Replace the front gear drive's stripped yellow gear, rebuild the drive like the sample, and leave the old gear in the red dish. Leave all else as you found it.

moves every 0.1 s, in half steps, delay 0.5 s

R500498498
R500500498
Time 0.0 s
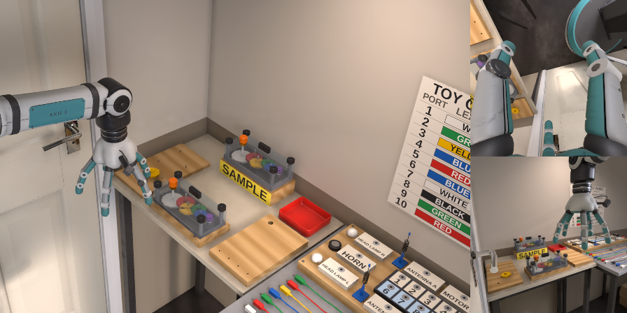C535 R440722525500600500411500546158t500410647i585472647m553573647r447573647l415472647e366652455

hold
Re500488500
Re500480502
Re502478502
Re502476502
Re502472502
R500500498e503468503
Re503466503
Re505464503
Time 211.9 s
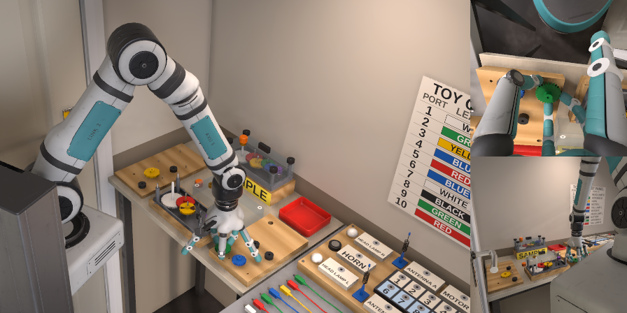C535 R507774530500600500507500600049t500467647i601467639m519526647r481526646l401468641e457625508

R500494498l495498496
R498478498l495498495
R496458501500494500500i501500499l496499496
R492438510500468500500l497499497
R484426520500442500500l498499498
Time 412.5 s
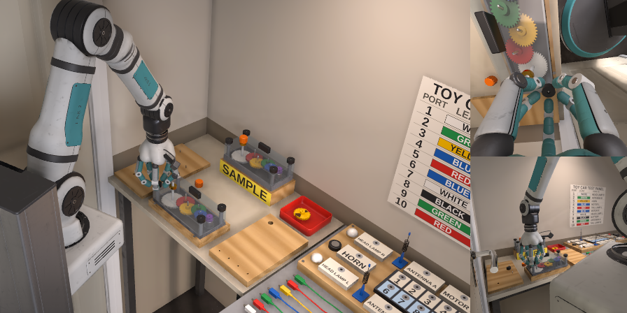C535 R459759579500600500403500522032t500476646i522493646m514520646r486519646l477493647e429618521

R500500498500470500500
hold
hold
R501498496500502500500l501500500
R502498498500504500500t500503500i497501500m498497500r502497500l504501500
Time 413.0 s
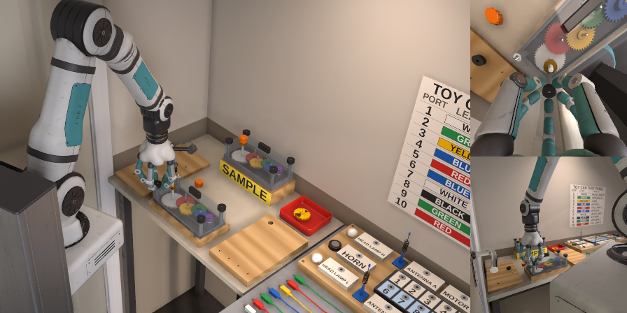C535 R459759579500600500432500426032t500476646i522493646m514520646r486519646l477493647e429618522

R502498498500508500500t500504500i496501500m498496500l505501500
R502500498500510500500t500504500r502497500l505502500
R502500498502512500500t500504500i496501500m498496500r503496500l505502499
R500498498502522500500t500504500i496501500m497496500
R500498498500554500500t500501499i497501498m498497498r501498498l504501498
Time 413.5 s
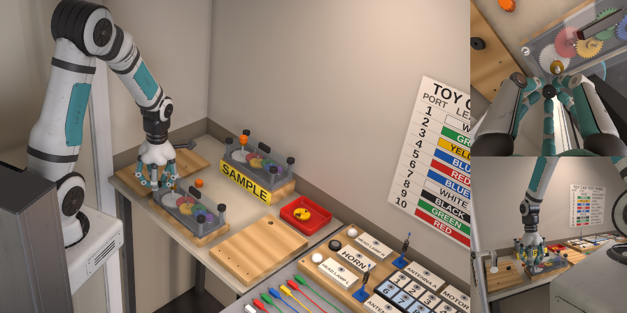C535 R459759579500600500437500423031t500476646i522493646m514520646r486519646l478493647e429618522

R502500498500584500500t500504497i493503495m495493495r504493495l509502495
R502498498500598500500t500508495i488505493m492490492r506489493l514504492
R500498498500600500500t500509495i488505493m491489492r507489493l514504492
R500496498500600500500m492490493
R499496496500602500500
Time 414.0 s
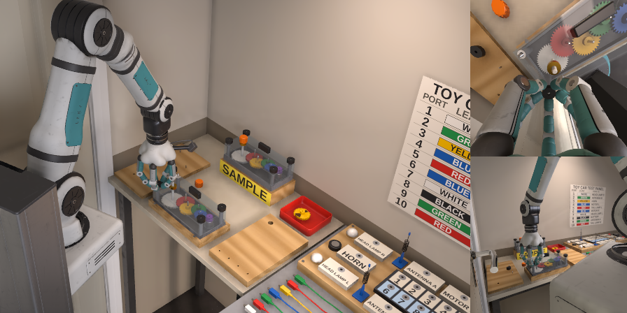C535 R459759579500600500428500431022t500481647i518494647m512516647r489516647l483495647e429618522

R500496498500602500500r506489494
R500498498502600500500r505489494
R500498498502600500500
R502496498500602500500
R502496498500602500500
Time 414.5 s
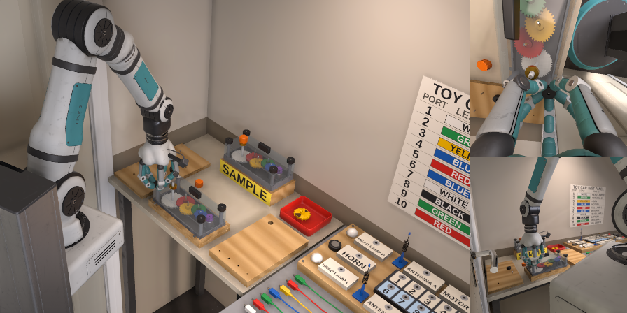C535 R459760579500600500402500522020t500482645i516494645m511514645r490515645l484495646e429618522

R500496498500600500500
R500496498500600502500
R502498498500600502500
R502498498500602500500
R500496498500602500500
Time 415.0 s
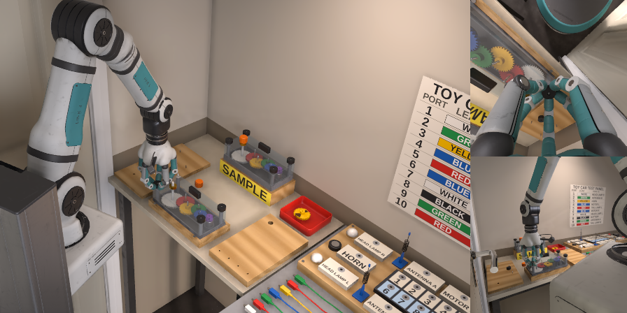C535 R459760579500600500454500589020t500482645i516494645m511514645r490515645l484495646e429618522

R500496498500600500500t500505497i493505496m495495496r501492496l510501495
R502496498500600500500t500505498m494495496
R500496498502602500500i494507496r500491496l511499495
R500498498502602500500i493508496m492496496r501489496
R502498498500602500500t500506497i491511494m489494495r504490495l514497493
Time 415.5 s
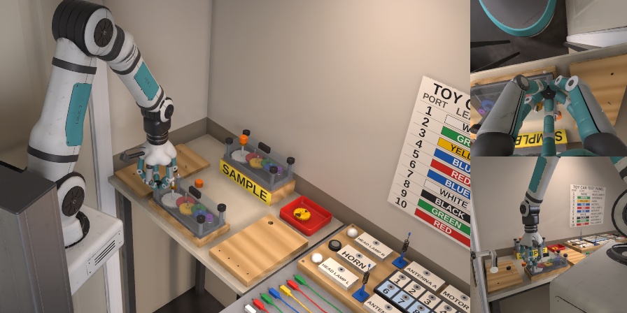C535 R459760579500600500547500588020t500482645i516494645m511514645r491515645l484496646e429619522

R502496498500602500500t500507496i490512493m488493494r506489494l516496492
R502496498500602500500i490513492m487494493r505490494l516495492
R502498498500602500500i491515492m486495493l516493492
R502498498500602500500i491516492m485496493r503489494l516491492
R502496498500584500500m484497493l517490492
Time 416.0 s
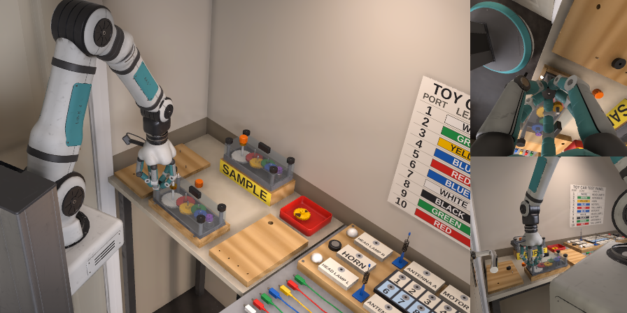C535 R459760579500600500600500502019t500483645i515491645m513513645r489514645l483499646e429618522

R502498498500470500500
Ri491514493m482499494r501487494
Ri491510493r503486493l514502492
Ri491505495m486496494r506488493l512506493
Ri491502495m488495494r507489493l512508492
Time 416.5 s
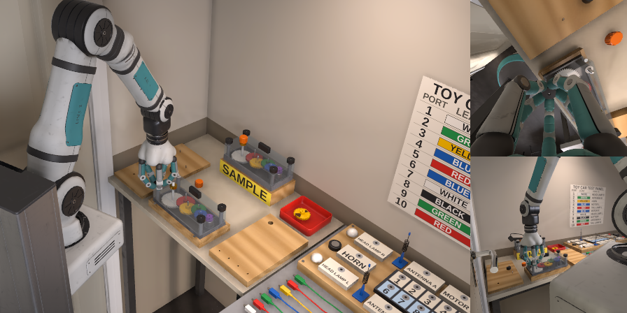C535 R459760579500600500561500421019t500483645i515490645m515511645r492515645l484500645e429619522

Rt500504498i494501497m493496497r505493496l508505496
Rt500501499i499501499m499499499r501499499l502500499
Rt500499500i500501500m500501500r499500500l500499500
Ri501501500r499500500l500499500
Rt500499500m499501500r499500500l500499500
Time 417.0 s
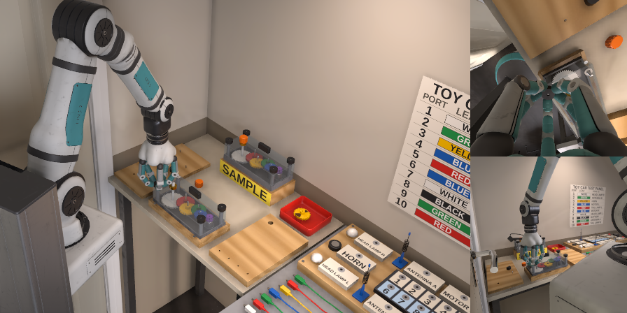C535 R459760579500600499576500435019t500483645i516499644m510514645r488514645l486490645e429619522

Rt500499500i501500500m500501500r499500500l499499500
Rt500496499i504499499m502504499r497503499l496499499
Rt500494500i507495500m503507500r497505500l491500500
Rt500494501i506495501m504509501r498505501l491502501
Rt500496502i504495502m505510502r499504501l493503501
Ri502497502m505510503
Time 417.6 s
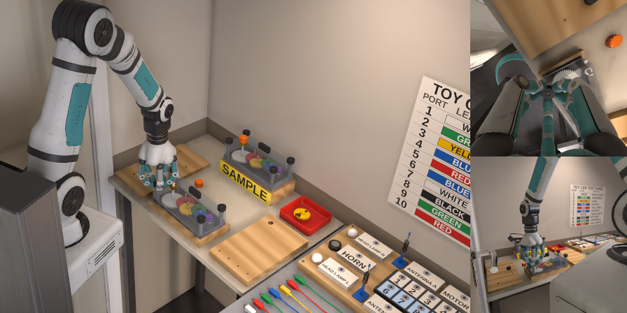C535 R459760579500600499576500435023t500481645i518499645m512515646r487515646l485488646e429619522

Rt500499501m506509503l498502500
R503492497t500499500m506509503
R503476497r500501500
R504466507500490502500i500499500m505505502
R506468525500464502500m500498500
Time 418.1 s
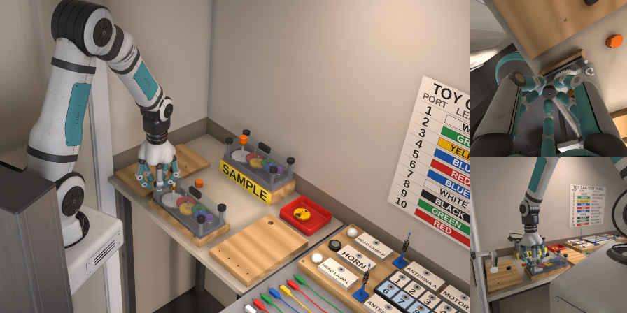C535 R459760579500600499576500435034t500474646i524494646m513519644r484520646l476490646e429618522

R510476543500438500500m497495499
R512488555500416500500
R515498560500404500500m498496499
R516504562502400502500m499498500
R514508562502400502500
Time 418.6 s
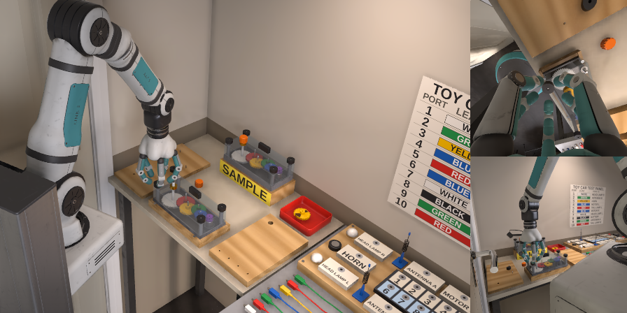C535 R460754582500600500583500445042t500473646i525492647m519527648r484522646l474492646e428617520

R514512561502400500500
R513518559500400500500
R515522558500400500500
R515526556502398500500
R511534551502398500500
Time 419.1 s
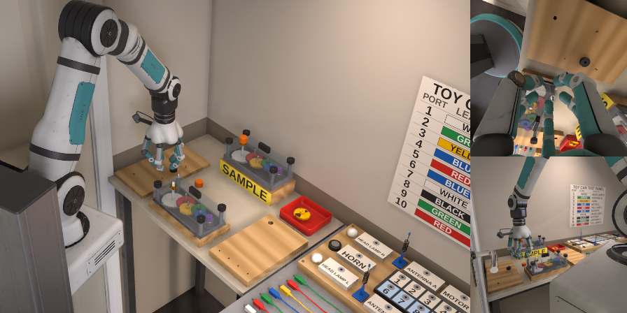C535 R463753599499600500595501530038t500473646i525492647m516522647r484522646l474492646e431623530

R509540541502410500500
R508540527502434500500
R505532513502458500500
R500516502502480500500
hold
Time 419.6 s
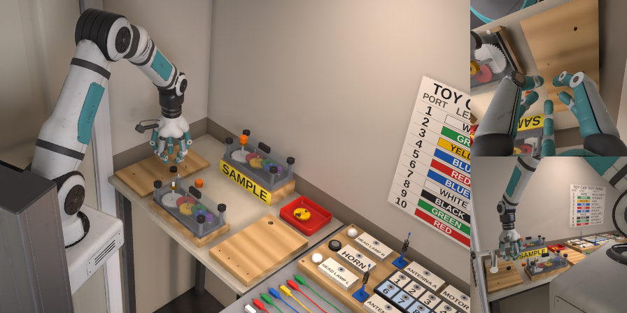C535 R466760614500600499538501592038t500473646i525492647m516522647r484522646l474492646e435631541

hold
R502498498
hold
hold
R502514498
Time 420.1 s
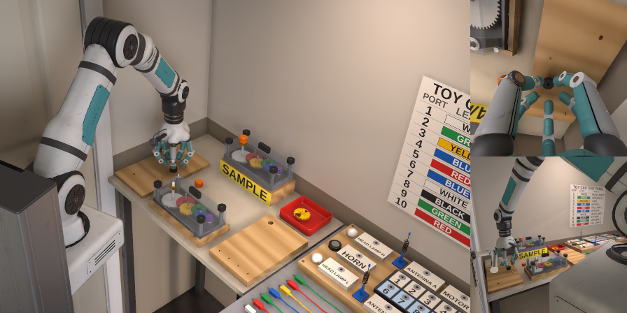C535 R467768620500600500494500600038t500473646i525492647m516522647r484522646l474492646e437638549

R501528496
R501534496
R502528498
R502516498
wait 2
Rt500501500i498501500m499498500r500499500l501500500
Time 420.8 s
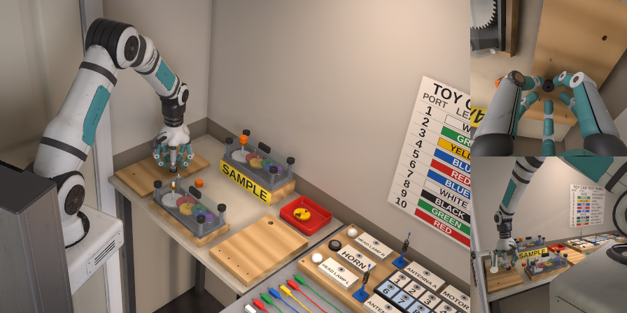C535 R468772619500600500494500600038t500473646i525492647m516522647r484522646l474492646e438641551

Rt500505500i495502500m497496500r502496500l504502500
Rt500508500i495502500m495493500r505494500l508503500
Rt500505500i495502500m497496500r506492500l510503500
Rt500505500i494502500m496495500r503496500l505501500
Rt500504500i495502500m497496500r503496500l504501500
Rt500503499i495501498m497496498r502497498l504501498
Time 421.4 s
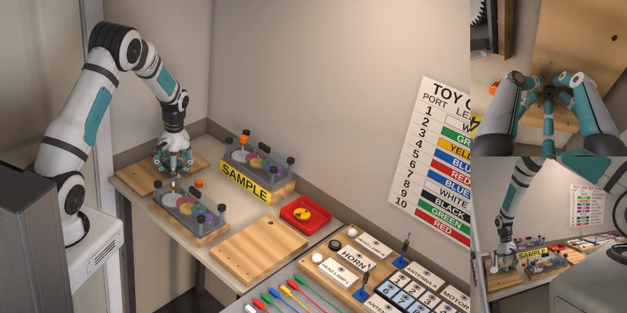C535 R468775619500600500494500600038t500473646i525492647m516522647r484522646l474492646e439642552

Rt500506496i490503494m494492494r506492494l510503494
Rt500510494i485505490m491488490r509488491l515505491
Rt500509495i486505491m492489492r508489492l513504492
Rr508490493
hold
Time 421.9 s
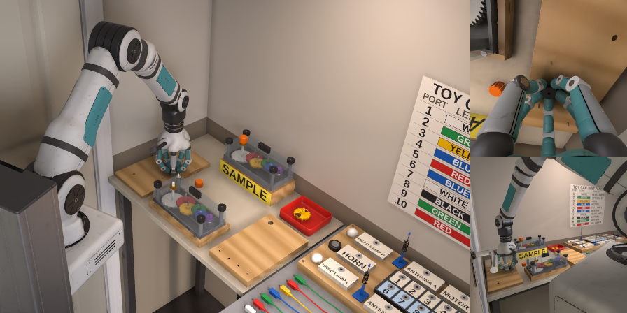C535 R468775619500600500494500600022t500481647i519494648m511515647r489515647l482494647e439642552

Rt500507496i489504494m494492495r507493495l511503494
Rt500505497i491503495m495494496r506495496l509502495
hold
Rm495493496
R501494496500498502500r505494496
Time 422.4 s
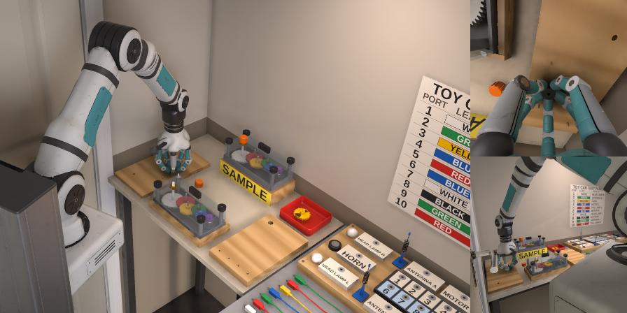C535 R468775619500600500494500600018t500482646i517494646m510514645r489513645l484495646e439642552

R501476496500490502500
R501458494500476500500
R501450487500444500500
R504452481500416500500t500506497m494492495r506493495
R506456472500404500500t500507497i489504494m493491494r507492495l511502494
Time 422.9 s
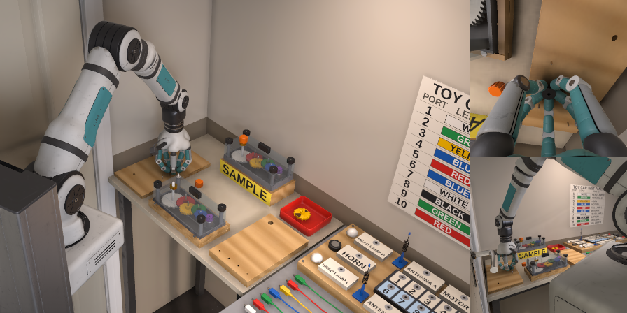C535 R468775619500600500493500600019t500482645i518494646m510514646r490514645l484495646e439642551

R507460466500402500500t500508496i487505493m492490493r508491494l512503493
R508462461500402500500m492489493r508490493l513503493
R509466459500402498500
R508472455500402498500
R508476453498404500500m492490493
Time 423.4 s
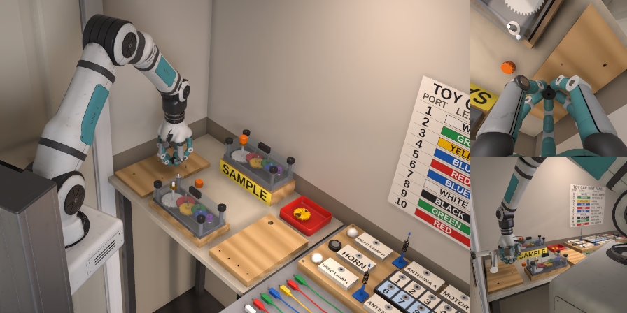C535 R468765616500600500447500585019t500482645i518494646m510514646r490514645l484495646e437636546

R508480453498404500500
R510484453500406500500
R510488453500408500500
R509500457500422500500
R506512464500444500500
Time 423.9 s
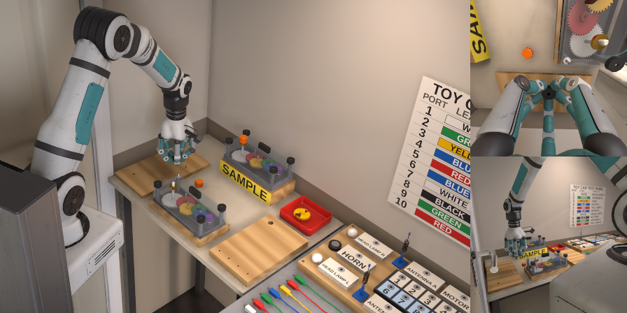C535 R471755604500600500400500498018t500482645i518494646m510514646r490513645l484495645e435627535

R503512477498470500500
R502504489500490500500
R502500498500498500500t500506497i491503495m495493496r506494496l509501495
Rt500505497r506495496l509501496
hold
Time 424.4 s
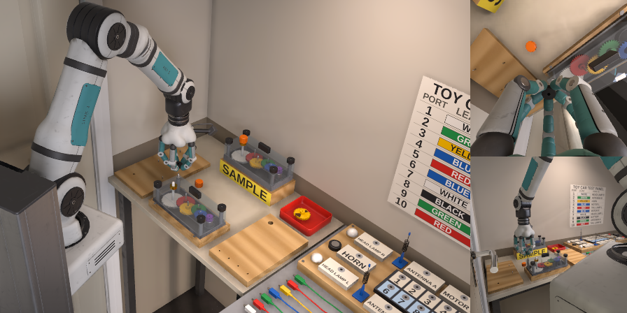C535 R473754593500600500429500429018t500482645i518494646m510514646r490513645l484495645e435623528

R500502498
R498506498
R498508498
R500510498
R502512498
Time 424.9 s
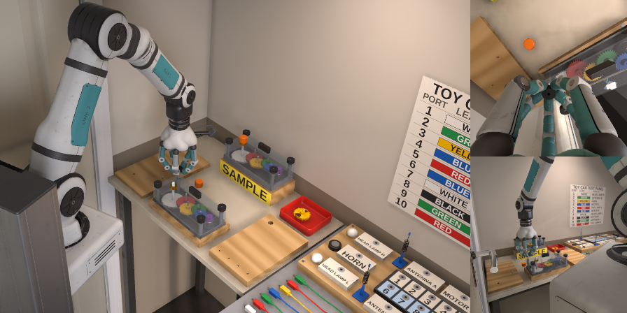C535 R473755592500600500433500426019t500482645i518494646m510514646r490514645l484494646e435623528

R502512498502502500500
R500508498502536500500
R500502498500578500500
R500498498500600500500t500507497i489504494m493492495r506493495l511502494
R500498498500604500500t500508496i488505493m492491494r507491494l513502493
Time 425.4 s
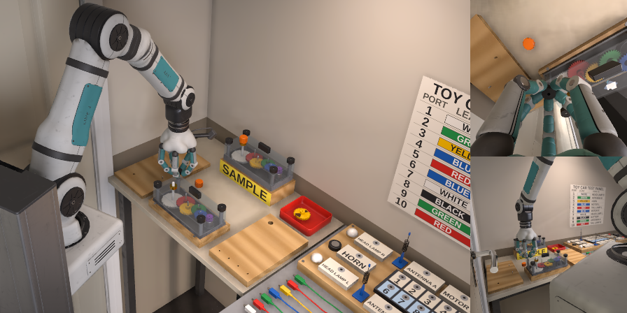C535 R473758592500600500433500426019t500482645i518494646m510514646r490514645l484494646e436624529

R500498498500604500500t500509495i487505492m492490493l514502492
R502498498500604500500i487505493r508491494
R502498498500604500500
R500498498500606500500t500508496
R500498498500606500500
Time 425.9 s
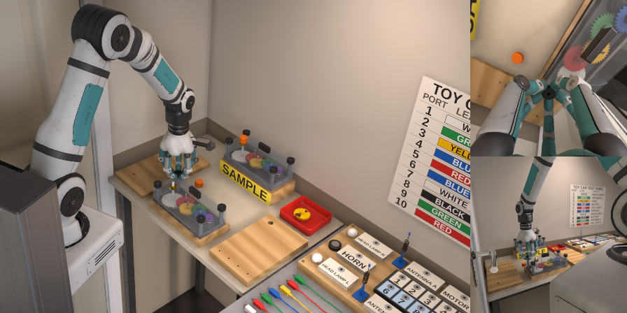C535 R473759592500600500403500476019t500482645i518494646m511514646r490514645l484495646e436624530

R499498496500604500500
R499498496500604500500
R500498498500604500500
R500498498502604500500
R500498498502606500500
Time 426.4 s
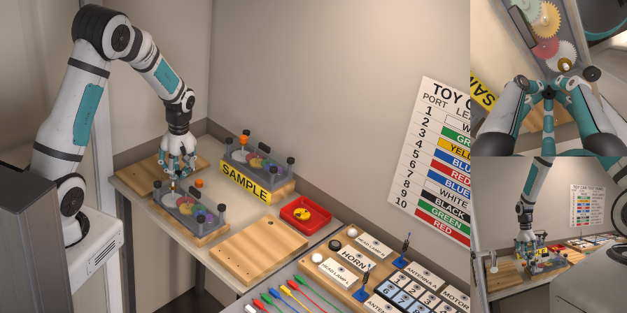C535 R473759592500600499435501576018t500482645i518494646m511514646r490514645l484495645e436624530

R500498498500606500500
R500498498500604502500
R500498498502604500500
R500498498500606500500
R500498498500604500500
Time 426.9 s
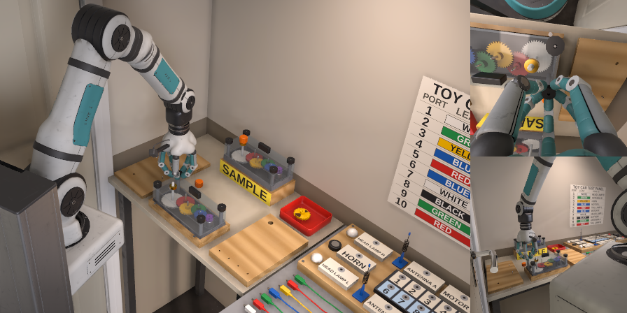C535 R473759592500600500529500596018t500482645i518494646m510514646r490514645l484495645e436624530

R500498498500604500500
R500498498502604500500
R500498498502606500500
R500498498500606500500
R500498500500604500500
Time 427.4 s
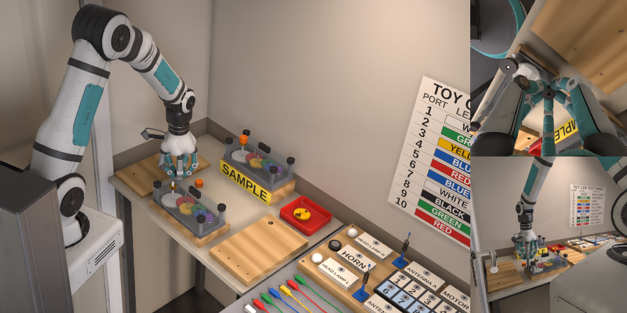C535 R473760592500600500596500527018t500482645i518494646m511514646r490514645l484495645e436624530

R500498500500604500500i488506493m491491494
R500498498502604500500
R502498498502604500500
R502498498500606500500
R500498498500606500500
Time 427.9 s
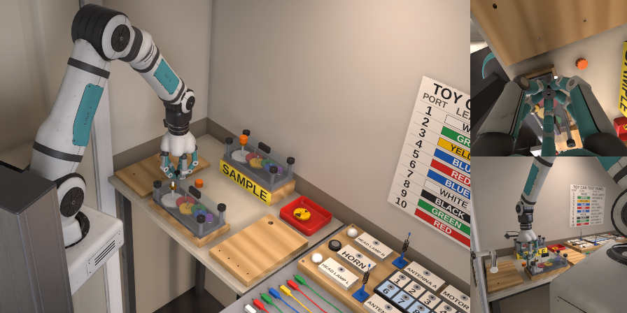C535 R473760592500600500575500433018t500482645i518494646m511514646r490514645l484495645e436624530

R500498498500584500500
R500498498500542500500
hold
Rt500505497i492503496m494494496r505494496l509500495
hold
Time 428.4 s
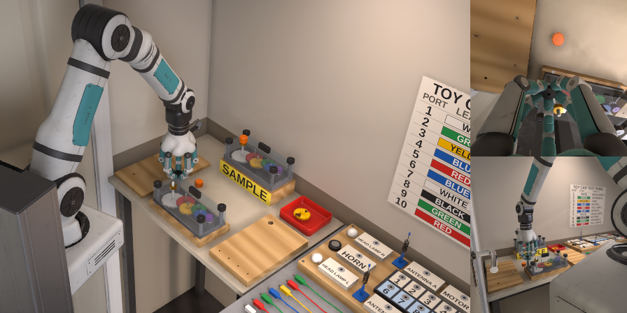C535 R473760592500600500494500400018t500483645i518495646m510514646r490514645l484495645e436624530

Rt500503499i495502498m497496498r503497498l505500498
R502498498500498500500t500501500i499500500m500499500r501500500l501500500
R502498498500496500500t500500499i500500499m500501500r500501500l500501500
R501500496500492500500t500500499i501500500m500501500l500500499
R501500496500472500500t500499499m500501499r500501499l500500499
R502498498500436500500t500499500i501500500m501501500l499500500
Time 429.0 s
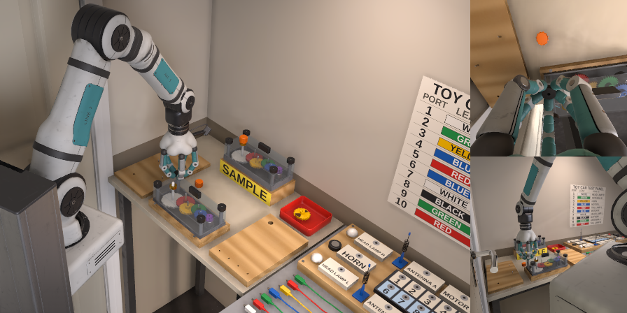C535 R473760592500600500466500406019t500482645i518494646m510514646r490514645l484494645e436624530

R502498498500408500500t500497500i503499500m502502500r499503500l497499500
R502498498500398500500
R500498498500396502500
R500498498500396502500m501502500r499501500l498500500
R502498498500396500500t500499501m502502500r499501500
